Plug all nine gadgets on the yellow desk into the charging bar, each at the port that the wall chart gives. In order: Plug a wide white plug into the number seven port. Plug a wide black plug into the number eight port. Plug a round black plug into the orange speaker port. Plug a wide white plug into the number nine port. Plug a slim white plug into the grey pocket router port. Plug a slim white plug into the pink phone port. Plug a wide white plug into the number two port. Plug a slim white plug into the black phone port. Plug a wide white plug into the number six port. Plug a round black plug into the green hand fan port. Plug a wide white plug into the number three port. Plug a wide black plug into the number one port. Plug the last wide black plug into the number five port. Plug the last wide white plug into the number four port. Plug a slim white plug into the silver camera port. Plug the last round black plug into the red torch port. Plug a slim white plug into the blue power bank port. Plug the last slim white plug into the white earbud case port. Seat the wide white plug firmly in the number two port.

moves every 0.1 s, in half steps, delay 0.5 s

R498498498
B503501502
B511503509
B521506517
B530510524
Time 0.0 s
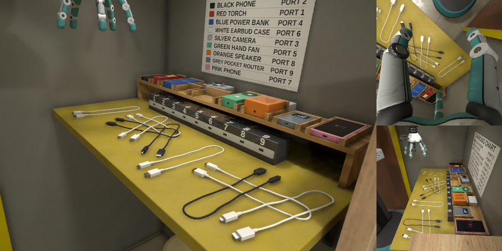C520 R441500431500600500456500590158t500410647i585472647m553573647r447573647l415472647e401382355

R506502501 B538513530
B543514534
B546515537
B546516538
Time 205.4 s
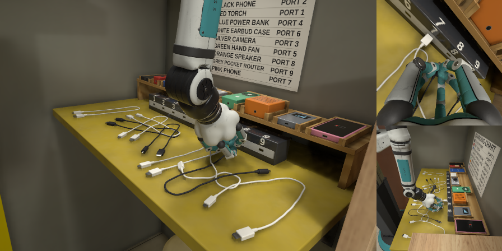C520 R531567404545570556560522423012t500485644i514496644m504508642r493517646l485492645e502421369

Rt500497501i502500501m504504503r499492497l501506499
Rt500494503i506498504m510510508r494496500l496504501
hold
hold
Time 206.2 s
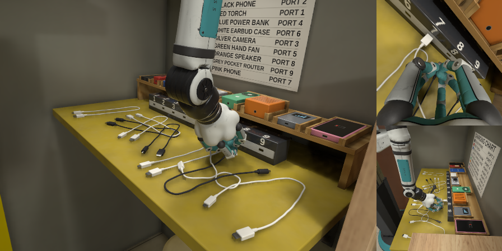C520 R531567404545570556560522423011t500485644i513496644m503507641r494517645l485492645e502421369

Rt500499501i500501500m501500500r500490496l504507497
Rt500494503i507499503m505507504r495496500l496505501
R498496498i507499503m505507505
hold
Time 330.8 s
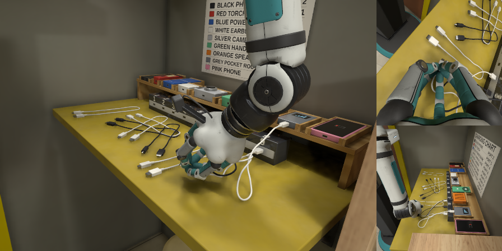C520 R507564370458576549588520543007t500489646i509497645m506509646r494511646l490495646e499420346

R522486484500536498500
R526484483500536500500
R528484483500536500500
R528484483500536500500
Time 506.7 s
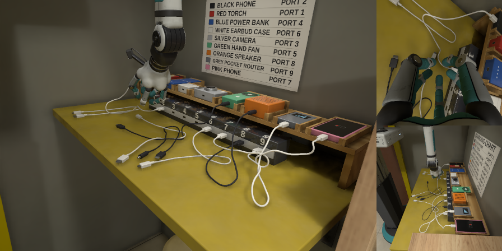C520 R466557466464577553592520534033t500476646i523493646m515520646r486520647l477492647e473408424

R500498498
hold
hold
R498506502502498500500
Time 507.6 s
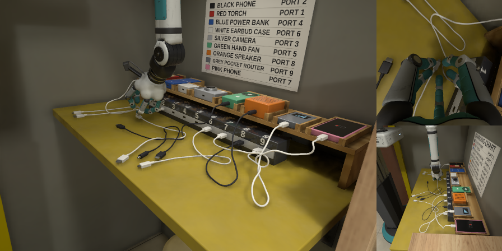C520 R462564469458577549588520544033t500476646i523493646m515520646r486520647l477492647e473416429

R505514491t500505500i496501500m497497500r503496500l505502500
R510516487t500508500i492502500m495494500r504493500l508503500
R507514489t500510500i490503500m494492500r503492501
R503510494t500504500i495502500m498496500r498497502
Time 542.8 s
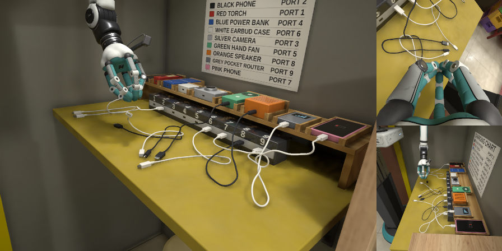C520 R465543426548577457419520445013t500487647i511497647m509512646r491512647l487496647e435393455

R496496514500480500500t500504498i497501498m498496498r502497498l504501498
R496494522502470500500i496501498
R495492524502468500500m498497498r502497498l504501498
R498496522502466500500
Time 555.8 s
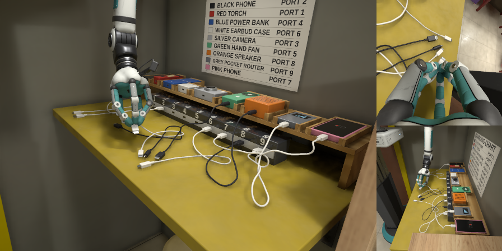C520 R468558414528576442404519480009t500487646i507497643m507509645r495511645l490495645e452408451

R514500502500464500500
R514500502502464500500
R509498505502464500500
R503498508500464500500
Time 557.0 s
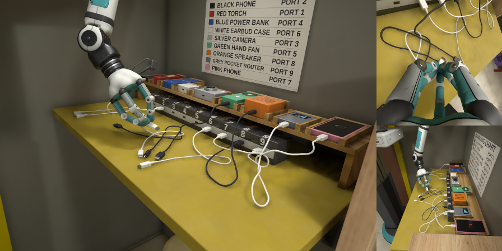C520 R475559421561577482450519415009t500487646i507497643m507509646r495511645l490495645e452412452

R494498515500464500500
R494498515500464500500
R494500517502464500500
R498500520502464500500
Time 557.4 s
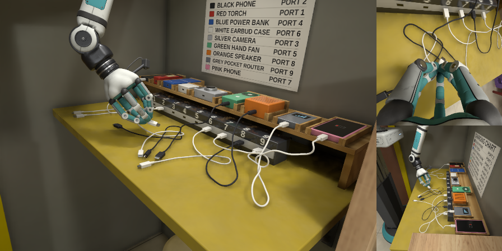C520 R474559426564577499475519405009t500487646i507497643m507509646r495511645l490495645e455414450

R501500528502464500500
R501502540502466500500
R506504557500468500500
R510508570500468498500
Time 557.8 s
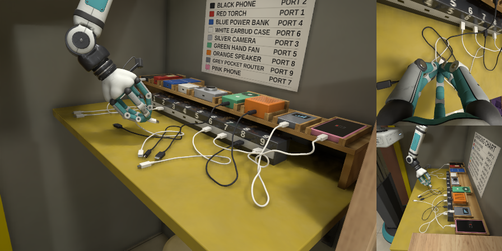C520 R472559431562577517502519402009t500487646i507497643m507509646r495511645l490495645e460416446

R512512570503472494500
R513514560505476491500
R515514548506480485500
R516516540508482483500
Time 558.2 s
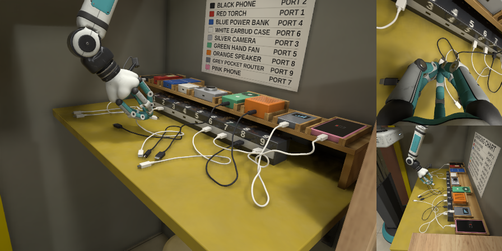C520 R473560440556577532527519406009t500487646i507497643m507509646r495511645l490495645e463415443

R520514535508488485500
R523508529505492491500
R520504520
R513502512
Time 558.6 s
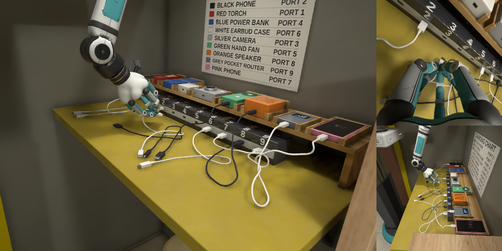C520 R476563455554572544546518413009t500487646i507497643m507509646r495511645l490495645e461420446

hold
R502498498
hold
R500498498
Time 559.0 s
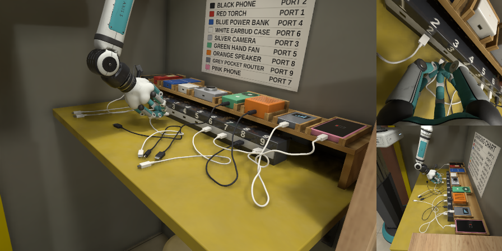C520 R480565462556566550553518417009t500487646i507497643m507509646r495511645l490495645e462425446

hold
hold
hold
hold
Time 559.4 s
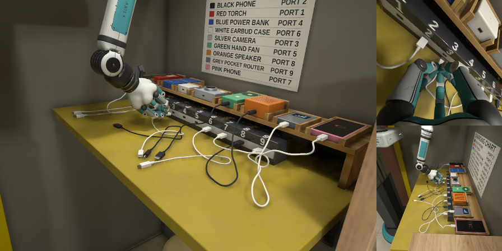C520 R481565463556566550553518417009t500487646i507497643m507509646r495511645l490495645e462424446

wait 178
R500500498502500498500
R502500500506500499500
R502498502506500501500
R502498500504500500500
hold
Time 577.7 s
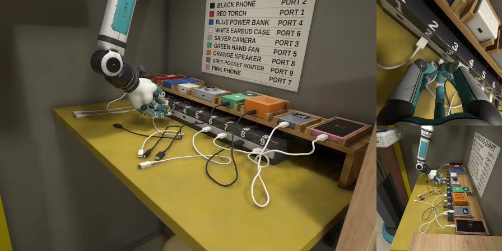C520 R481565463556566550553518417009t500487646i507497643m507509646r495511645l490495645e461424446

R500498498502500500500
hold
hold
hold
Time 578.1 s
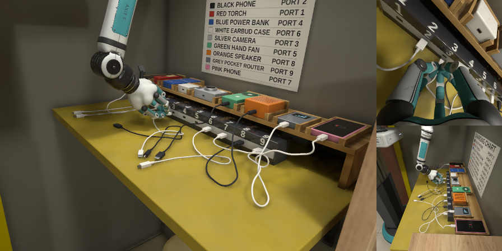C520 R482565464556564552553520418009t500487646i507497643m507509646r495511645l490495645e462426446

hold
hold
hold
hold
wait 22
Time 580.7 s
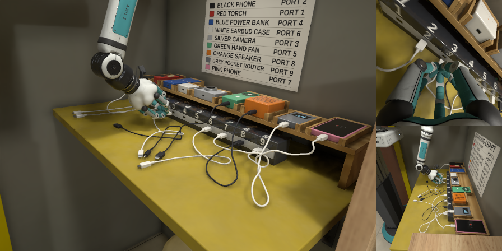C520 R482565464556564553553521418009t500487646i507497643m507509646r495511645l490495645e462426445

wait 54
R498500498506500497500
R498502498513500491500
hold
hold
R502500500
R504500500
R506498503
R506498503
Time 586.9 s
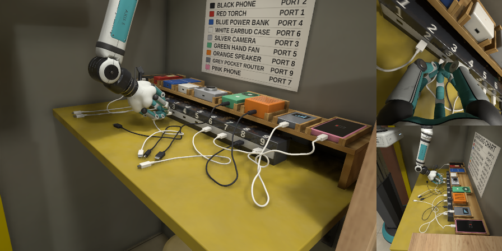C520 R482566464559559556554524419009t500487646i507497643m507509646r495511645l490495645e463430445

R506498503
R506498503
hold
R504498502
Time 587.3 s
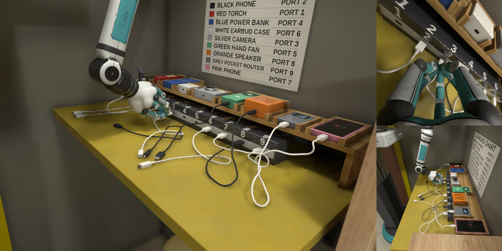C520 R482566465558559556554523419009t500487646i507497643m507509646r495511645l490495645e463430445

hold
hold
hold
hold
hold
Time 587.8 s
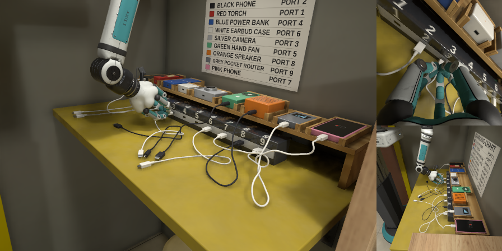C520 R483566465558559556554523419009t500487646i507497643m507509646r495511645l490495645e463430445

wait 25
R506498503
R506496505
R509496509
R511496509
R513494512t500504498i499501500m496495497r502494497l505504497
R515494514502500498500
R517494514
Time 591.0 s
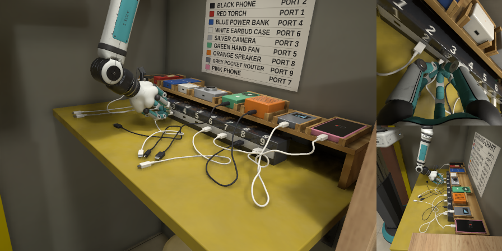C520 R483566465558559556554523419009t500487646i507497643m507509646r495511645l490495645e463429445

R515494512
hold
Ri499501499
hold
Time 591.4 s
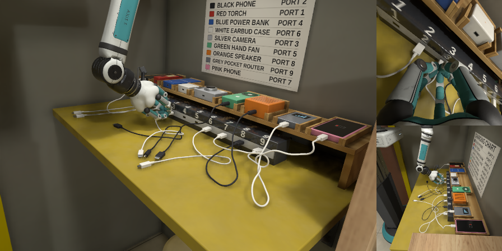C520 R484565466558559556554523419009t500487646i507497643m507509646r494512645l490495645e463429445

hold
hold
hold
hold
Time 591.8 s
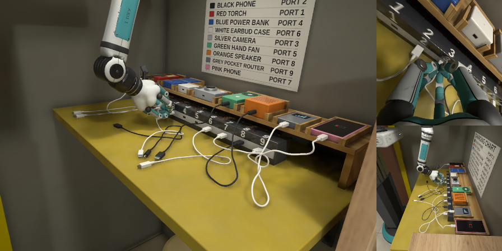C520 R484565466558560555554523419010t500487646i507497643m506509646r492512646l489495646e463428445

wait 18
R506496505
R500496500
R498498498t500503499i501500501m498497498r503495498l504503498
Rt500499500i505499503m501501500r500498500l499501500
R498496496t500495501i510497504m504505501r497502501l493499501
R496494496t500498500i507498503m502503501r498500500l496500501
R493494493498500502500t500496500i508498502m503504501r496503500l493500501
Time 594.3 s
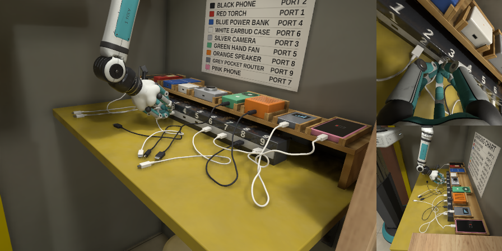C520 R484565466558559556554523419010t500487646i507497643m506509646r493512646l490495646e463428445

R489490489495500507500t500499500i503500500m501501500r497501499l497500500
R486484484490498513500t500496500i505499500m503504500r496504500l495499500
R482476480484498516500t500499500i502500500m501501500r499501500l499499500
R475464475482498520500t500496500i504498500m503504500r498504500l496499500
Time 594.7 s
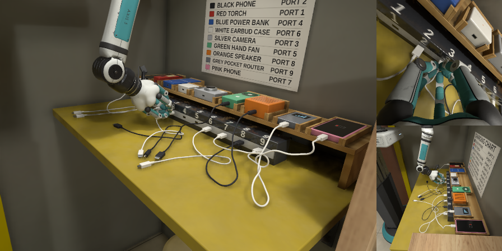C520 R484565466559558556554524419016t500483647i514495646m509513646r491513647l486494646e463429445

R473458475484498520500t500495500i505498500m503504500r498504500l495498500
R484472480490504513500m503504500
R496490483495512506500l497499500
R504498482500524502500
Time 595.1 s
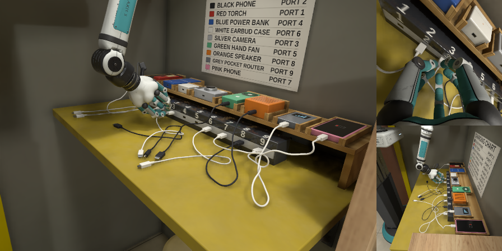C520 R481562463553567552553522418023t500481647i518494647m511515647r488516646l481494646e462420444

R504498478500532500500
R503498474500536500500
R503496472500536500500
R505498472500536500500
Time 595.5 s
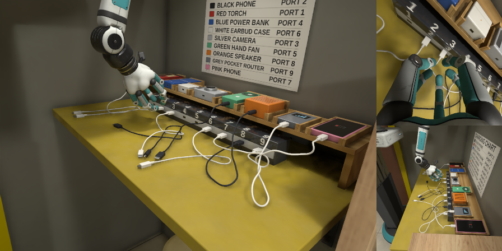C520 R477556459547576544548520414032t500476647i523493647m514519647r486519646l477492646e460408443

R505498472500538498500
R505498474498538498500
R505496474498536500500
R505496472500536500500
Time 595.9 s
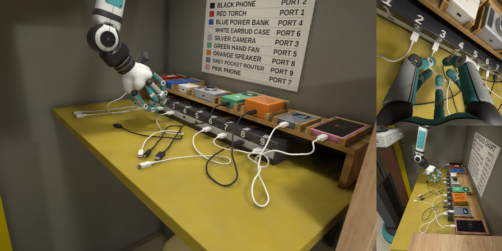C520 R478556453556576531524521405033t500476647i523492647m514520647r486520646l477492646e455408448

R507498473500538500500
R507498475500536500500
R505498474500536500500
R505498472498538500500
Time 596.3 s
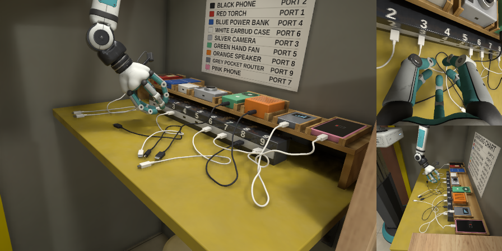C520 R479556448563576514497520402033t500476647i523492647m514520647r486520646l477492646e450408452

R507498473498536500500
R507498475500536500500
R507500473500538500500
R507500473500536500500
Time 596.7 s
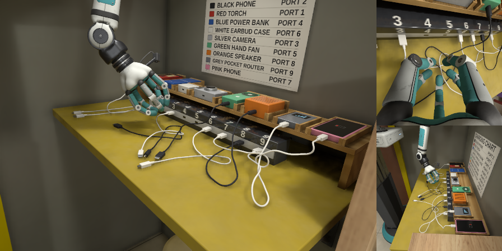C520 R481556442564576496470521407033t500476647i523492647m514520647r486520646l477492646e448407454

R507498473500536500500
R509498473500536500500
R507498473500536502500
R507498473500536500500
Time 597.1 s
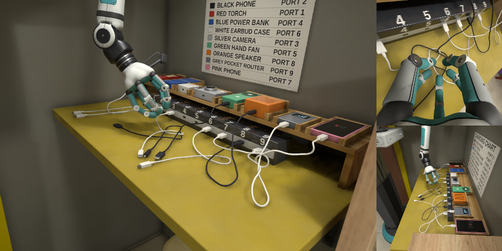C520 R482556436561576478445520419033t500476647i523492647m514520647r486520646l477492646e447406453

R507498473500538500500
R507500473500538500500
R507500473500536500500
R507498471500536500500
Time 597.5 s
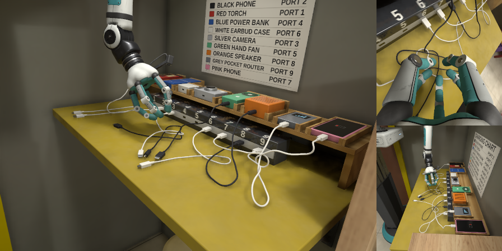C520 R484556430552577462425520437033t500476647i523492647m514520647r486520646l477492646e450406451

R509498471500536500500
R509498471500536502500
R507498471500536502500
R509498473500536500500
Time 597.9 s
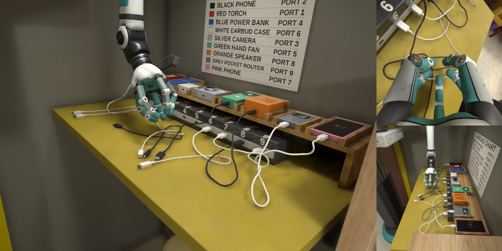C520 R485556424539577449410520461033t500476647i523492647m514520647r486520646l477492646e454406448

R507500473500536500500
R507504471500536500500
R510508469498536500500
R509512471500536500500
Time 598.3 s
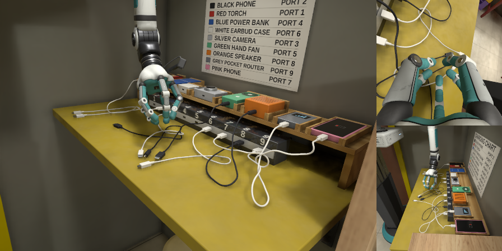C520 R486556418523577440403520488033t500476647i523492647m514520647r486520646l477492646e460407443

R507514471500536500500
R507516471500536500500
R507516471500536500500
R507514473500536500500
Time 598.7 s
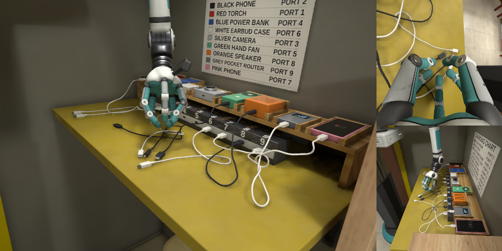C520 R488557412506577436403520515033t500476647i523492647m514520647r486520646l477492646e466410437

R507514473500534500500
R504512478500526500500
R504506484500516500500
R501502494500508500500
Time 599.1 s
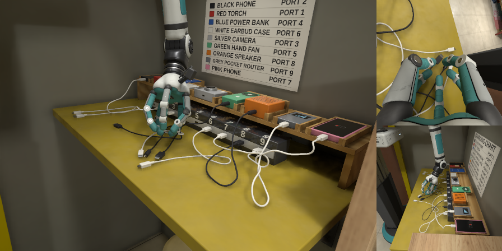C520 R489560406488577437411520541033t500476647i523492647m514520647r486520646l477492646e472415430

R498500498
hold
hold
R496502496500498498500
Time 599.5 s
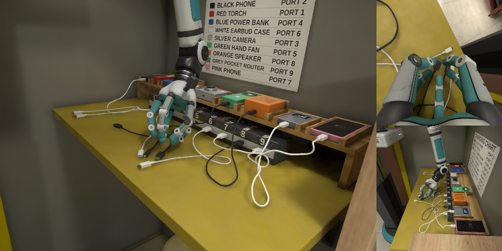C520 R490563401475576441421520558033t500476647i523492647m514520647r486520646l477492646e476419424

R493508493502494498500
R491514493502492500500
R489518493500490500500
R493518493
R494514495500496500500
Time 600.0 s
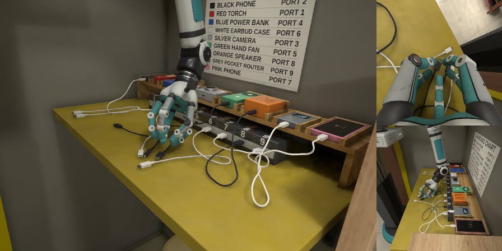C520 R490563401475576441422520559033t500476647i523492647m514520647r486520646l477492646e476419424

R498510496
R500508498t500502500i498501500m499498500r501499500l501500500
R501512506t500505500i495502500m497495500r503496500l504501500
R503516512t500508500i492503500m495493500r504493500l507503500
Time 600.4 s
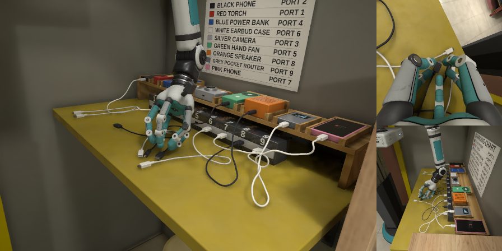C520 R488567400479577440418520554033t500476647i523492647m514520647r486520646l477492646e476421425

R503514510t500510500i490503500m497496500r504492501l508505501
R502510504t500505500i495502500m496495500r499497502l500503502
R498508500t500504500i495501500m497496500r498498502l500503502
Rt500503498i496501498m497496498r497498500l498503500
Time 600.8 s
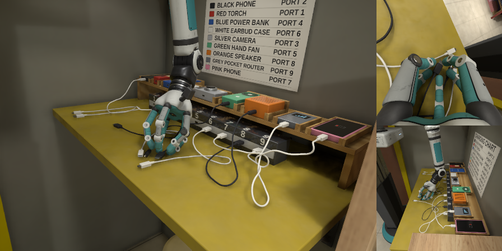C520 R488569400479577439418520553031t500477647i523493647m514519647r487519646l478492646e476424425

Rt500505498i494502497m496495497r498497500l500504500
R498506498t500507496i492503495m494493495r500494498l503505498
R498506498r500495498
Rt500506497i495502497
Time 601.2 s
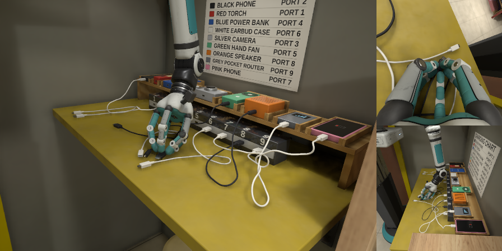C520 R489571402479577439418520553013t500485647i514496647m510513647r496511645l490493645e476426426

hold
hold
hold
hold
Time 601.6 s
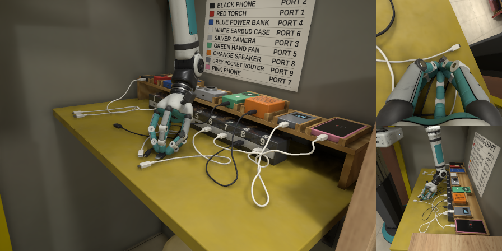C520 R489572402479577439418520553009t500486646i509497645m508510646r497509644l492494644e476426426

R496500498
R496496498
R498490498
R498484498
R498482498t500504498i498501499m498496498r500496499l502502499
R498482498t500503499i500501500m499498499r499498500l500502500
R498480498
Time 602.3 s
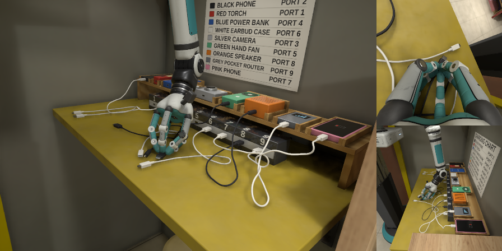C520 R489572402479577439418520553008t500487646i508497644m507510646r497509644l491495644e476426426

R498480496i499500500r500497499l501502499
R498488496t500504498i498501499m497496497r501496498l503502498
Rt500505498i496501499m496495497r502495498l504502498
Rt500505497i496501498m496494496r502494497l505502497
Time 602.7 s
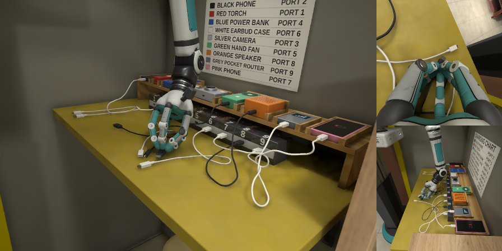C520 R489569402479577439418520553008t500487646i508497644m507510646r495510645l490495645e476422426

Rt500506497i495502497m495494496r503494496l506503497
Ri494502496m494493495r503493495l507503496
R498498500t500503498i498500499m497497498r501497498l503502499
R496494502500494498500t500501500i503499502m500500501r497501501l497500501
